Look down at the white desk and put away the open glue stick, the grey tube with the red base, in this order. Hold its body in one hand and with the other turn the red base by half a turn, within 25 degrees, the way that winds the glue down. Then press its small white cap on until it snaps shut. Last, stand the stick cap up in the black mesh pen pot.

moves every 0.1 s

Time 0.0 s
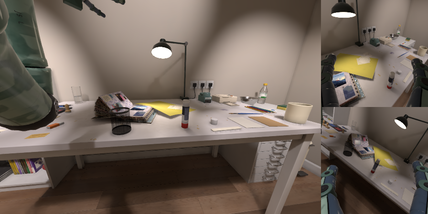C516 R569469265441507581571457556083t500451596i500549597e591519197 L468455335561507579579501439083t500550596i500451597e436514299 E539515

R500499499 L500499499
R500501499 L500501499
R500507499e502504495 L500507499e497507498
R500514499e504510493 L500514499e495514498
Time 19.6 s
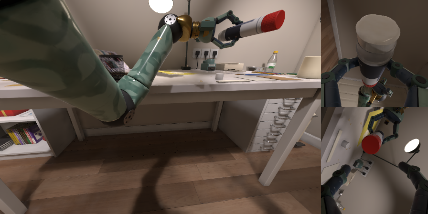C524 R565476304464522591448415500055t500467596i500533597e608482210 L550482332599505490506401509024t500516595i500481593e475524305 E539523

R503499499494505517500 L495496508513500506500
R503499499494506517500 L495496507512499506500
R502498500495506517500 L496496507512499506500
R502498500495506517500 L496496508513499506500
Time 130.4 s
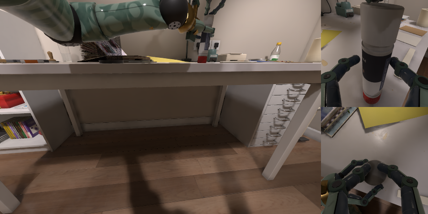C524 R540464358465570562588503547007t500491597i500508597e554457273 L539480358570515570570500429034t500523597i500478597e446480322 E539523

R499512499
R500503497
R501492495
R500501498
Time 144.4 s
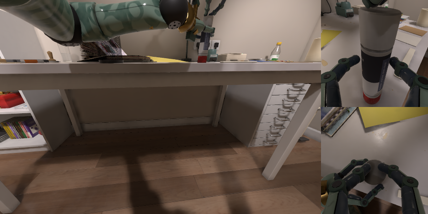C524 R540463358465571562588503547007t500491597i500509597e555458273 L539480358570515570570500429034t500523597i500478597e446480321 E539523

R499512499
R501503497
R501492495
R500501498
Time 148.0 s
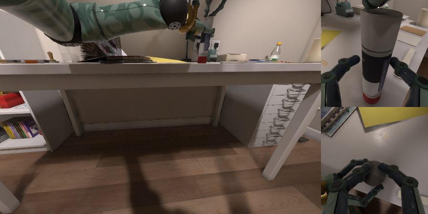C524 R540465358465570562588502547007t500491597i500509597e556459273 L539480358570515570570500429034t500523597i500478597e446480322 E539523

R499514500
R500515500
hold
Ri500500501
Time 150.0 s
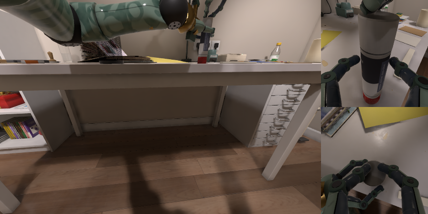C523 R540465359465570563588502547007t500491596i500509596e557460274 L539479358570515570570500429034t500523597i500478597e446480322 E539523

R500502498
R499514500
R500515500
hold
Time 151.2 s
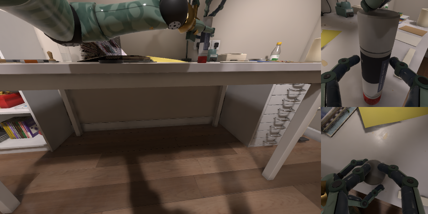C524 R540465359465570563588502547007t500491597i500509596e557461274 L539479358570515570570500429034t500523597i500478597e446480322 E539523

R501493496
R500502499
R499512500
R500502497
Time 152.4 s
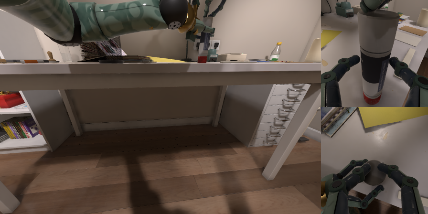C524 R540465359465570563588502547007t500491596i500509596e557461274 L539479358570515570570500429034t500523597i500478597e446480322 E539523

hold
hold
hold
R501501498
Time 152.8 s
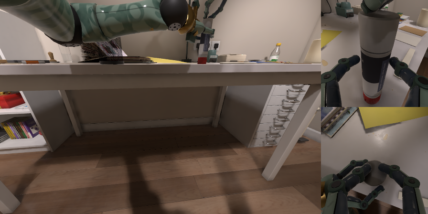C523 R540466359465569563588502547007t500491596i500509596e557462274 L539480358570515570570500429034t500523597i500478597e447480322 E539523

R501492496
R500501498
R499511499
R500502497
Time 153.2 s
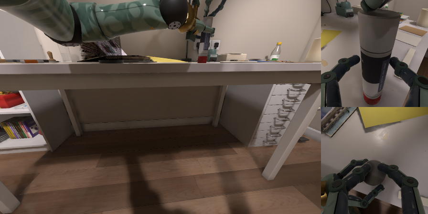C524 R540465359465570563588502547007t500491596i500508596e557461274 L539479358570515570570500429034t500523597i500478597e446480322 E539523

R501493496
R500501499
R499512499e505507501 Le501500501
R500502497
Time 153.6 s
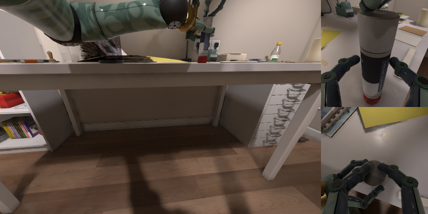C524 R539465359465570563588502547007t500491597i500509596e557460274 L539479358570515570570500429034t500523597i500478597e446480322 E539523

R502493495
R500501499
R500514500
R500515500
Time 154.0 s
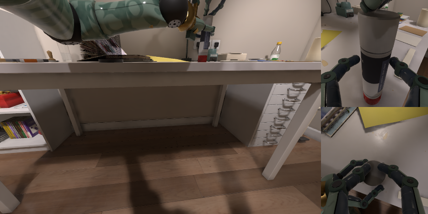C524 R540464359465570563588502547007t500491596i500509596e557460274 L539479358570515570570500429034t500523597i500478597e446479322 E539523

hold
hold
hold
R501501498
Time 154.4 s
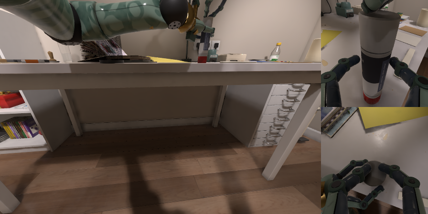C523 R540465359465569563588502547007t500491596i500509596e558460274 L539479358570515570570500429034t500523597i500478597e447480322 E539523

R501492496
R500501498
R499511499
R500502497
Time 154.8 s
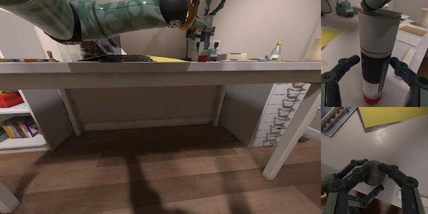C524 R540464359465570563588502547007t500491596i500509596e557460274 L539479358570515570570500429034t500523597i500478597e446479322 E539523

R501493496
R500501499
R499512499
R500502497
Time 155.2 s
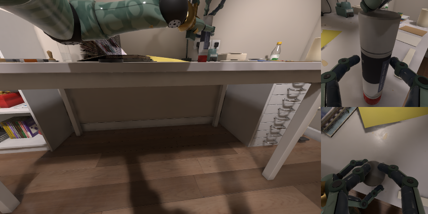C524 R540464359465570562588502547007t500491597i500509597e557460273 L539479358570515570570500429034t500523597i500478597e446479321 E539523

R501493495
R500502498
R500515500
R500515500
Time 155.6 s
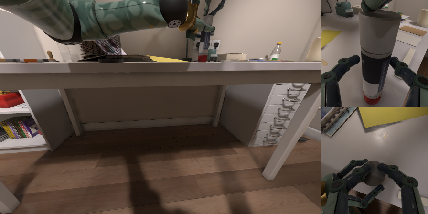C524 R540465359465570563588502547007t500491596i500509596e557460274 L539479358570515570570500429034t500523597i500478597e446479322 E539523

hold
hold
hold
R502503498 Lt500506500i500494500
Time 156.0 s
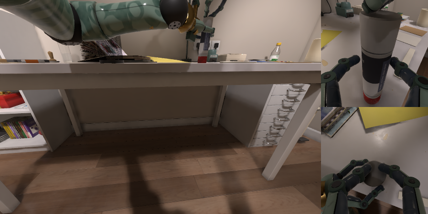C523 R540465359465569563588502547007t500491596i500509596e558461274 L539479358570515570570500429034t500523597i500478597e447480322 E539523

R503493494
R507482483499501500500i500500502
R513474469501502500500
R518477460504505500500i500499500e548513484
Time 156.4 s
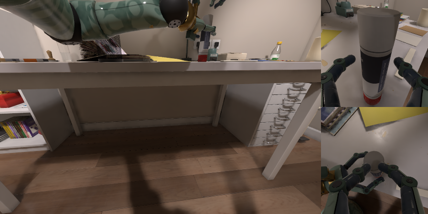C524 R543458352466570563589503545007t500491597i500509598e565461271 L539479358570515570570500429045t500528597i500473597e446479321 E539523

R519484456506508501500i500500499 Li500499500
R520488453508510502500
R522488451509512502500
R522487451509512502500 L500497499498499502500
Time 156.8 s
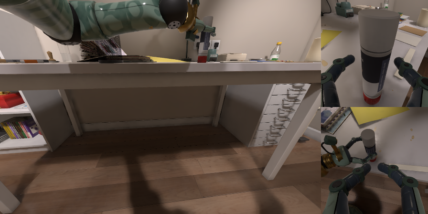C524 R552453334475562574595500532007t500491597i500509597e585470261 L539479358570515570570500429046t500528597i500472597e446479321 E539523

R521488453508512502500 L500493498496498504500
R519490459507510501500 L500490498494498506500
R516491465506509501500 L499488498492497508500
R512493474505506501500 L499487497491497509500
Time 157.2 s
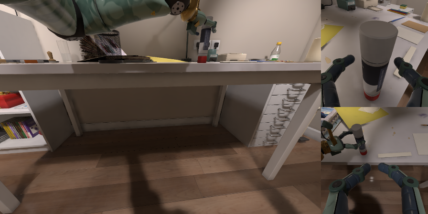C524 R561449317486553584599500516007t500491597i500509597e596473251 L538476358566527570573500431046t500528597i500472597e448476323 E539523

R509495481503504501500e511501485 L499486497491497509500
R505497488502503500500e507499490 L499487498491497508500
Re503501496 L500489497492497508500
L500491497493498506500
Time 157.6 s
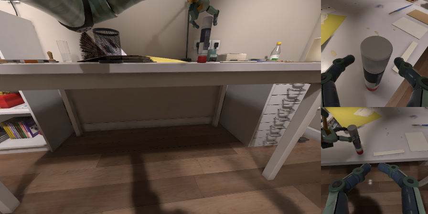C524 R564447312490550586599500512007t500491597i500509597e599473247 L538471357559544568576500435046t500528597i500472597e453471324 E539523

L500492498495499505500
L499495498
hold
hold
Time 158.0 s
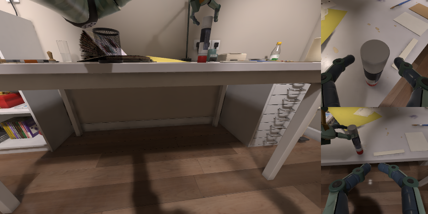C524 R564447312490550586599500512007t500491597i500509597e599473247 L538470356556549566576500435046t500528597i500472597e454470325 E539523

L500499499
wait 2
L502499501
L504499502
L503499501
hold
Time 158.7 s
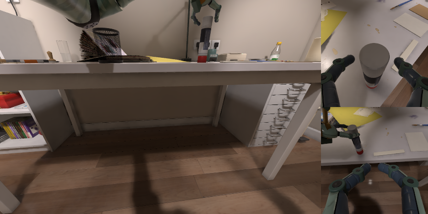C524 R564447312490550586599500512007t500491597i500509597e599473247 L539469357556549566576500435046t500528597i500472597e455470325 E539523

hold
Lt500494500i500505500
Lt500490500
Lt500495500i500505500
Lt500495500i500505500
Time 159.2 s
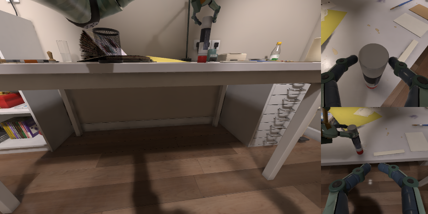C524 R564447312490550586599500512007t500491597i500509597e599473247 L539469357556549566576500435035t500522597i500476597e455470325 E539523

Li500505500
Lt500499500i500501500
Lt500489496i500516495
Lt500478491i500530487
Lt500472486i500538478
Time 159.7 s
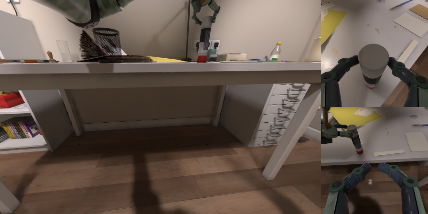C524 R564447312490550586599500512007t500491597i500509597e599473247 L539469357556549566576500435029t500519596i500479596e455470325 E539523

hold
Lt500473486i500537478
hold
hold
L500488499
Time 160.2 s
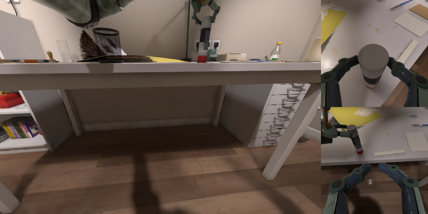C524 R564447312490550586599500512007t500491597i500509597e599473247 L539469357556550566576500435028t500518596i500479596e455470325 E539523

L500476499
L500464498
L498455498500499500500
L491451499500498500500
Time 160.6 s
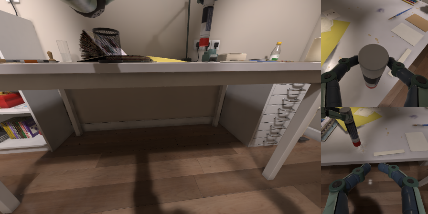C524 R564447312490550586599500512007t500491597i500509597e599473247 L538453357556550567577500436028t500518596i500479596e459464325 E539523

L480452500500496500500
L466463501500494500500
L455476501500492500500
L448486501500490500500
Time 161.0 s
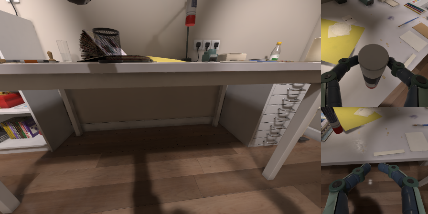C524 R564447312490550586599500512007t500491597i500509597e599473247 L522440358549550572583500444028t500518596i500479596e455459323 E539523

L446491501500490500500
L446493500501490500500
L446495497501490500500
L447497495500490500500
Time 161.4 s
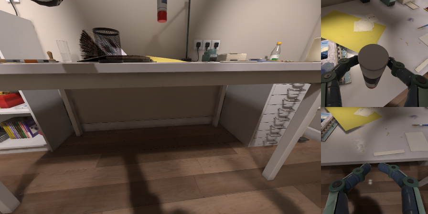C524 R564447312490550586599500512007t500491597i500509597e599473247 L499438358538549578590500456028t500518596i500479596e442462318 E539523

L447498493500490500500
L447499491500490500500
L447501489500490500500
L450502489500490500500
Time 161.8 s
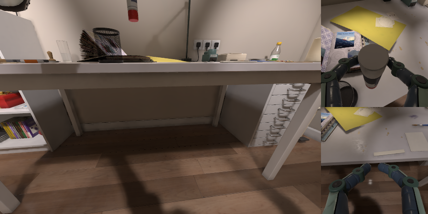C524 R564447312490550586599500512007t500491597i500509597e599473247 L476438354526549583595500470028t500518596i500479596e430467310 E539523

L453501490500491500500
L460501491500493501500
L468501492500494501500
L477500494500495500500
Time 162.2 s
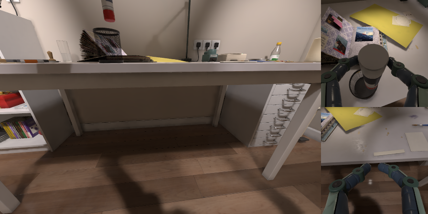C524 R564447312490550586599500512007t500491597i500509597e599473247 L460439351517549585598501480028t500518596i500479596e423471303 E539523

L483499495500496500500
L491499497
hold
hold
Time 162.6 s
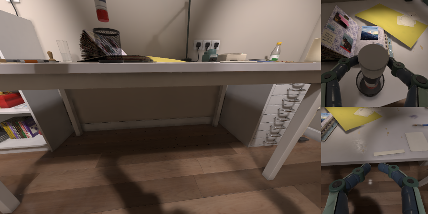C524 R564447312490550586599500512007t500491597i500509597e599473247 L457439351515549586598501483028t500518596i500479596e422472301 E539523

hold
hold
hold
L501499498
hold
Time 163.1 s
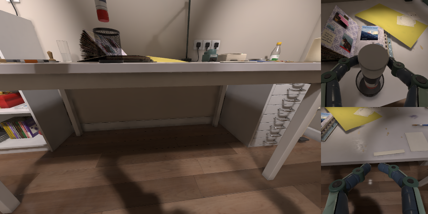C524 R564447312490550586599500512007t500491597i500509597e599473247 L457439351515549586598501483028t500518596i500479596e422472301 E539523

hold
hold
L500509501
L501520504e492511490
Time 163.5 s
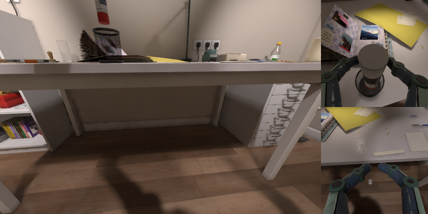C524 R564447312490550586599500512007t500491597i500509597e599473247 L457442351515549586599501483028t500518596i500479596e421473300 E539523

L500532505e488516484
L500540503499500500500e485518477
Re500500499 L500541500e486517474
L500537499e490515477
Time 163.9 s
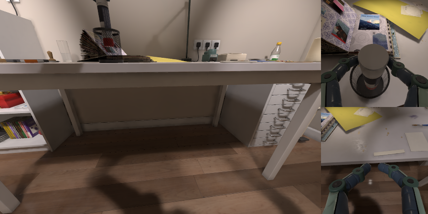C524 R564447312490550586599500512007t500491597i500509597e599473247 L457459353515550585599501483028t500518596i500479596e416481291 E539523

L500529499
L500522499
L500515499
L500511498
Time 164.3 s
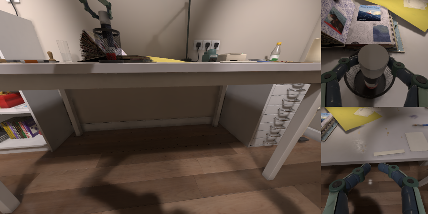C524 R564447312490550586599500512007t500491597i500509597e599473247 L457468353515550585599500483028t500518596i500479596e413484284 E539523

L500506498
hold
hold
hold
L500499499
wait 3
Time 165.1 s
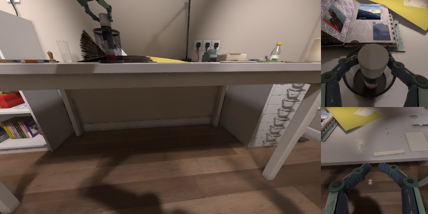C524 R564448312490550586599500512007t500491597i500509597e599473247 L457469353515550585598501483028t500518596i500479596e413485283 E539523

Lt500483494i500525490
Lt500497499i500505499
Lt500502500i500499500
Lt500504500i500497500
Lt500508500i500493500
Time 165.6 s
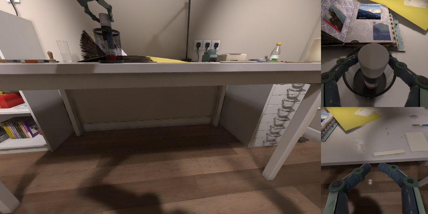C524 R564447312490550586599500512007t500491597i500509597e599473247 L457469353515550585598501483035t500522596i500476596e413485283 E539523

Lt500516500i500485500
Lt500513500i500489500
Lt500507500i500494500
hold
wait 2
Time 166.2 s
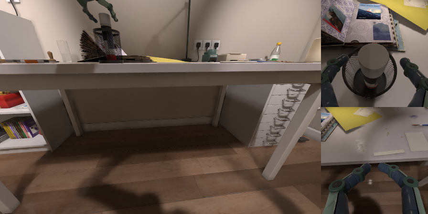C524 R564447312490550586599500512007t500491597i500509597e599473247 L457469353515550585598501483060t500535596i500465597e413485283 E539523

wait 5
L500497496
L498491490
L497483484
L497474481
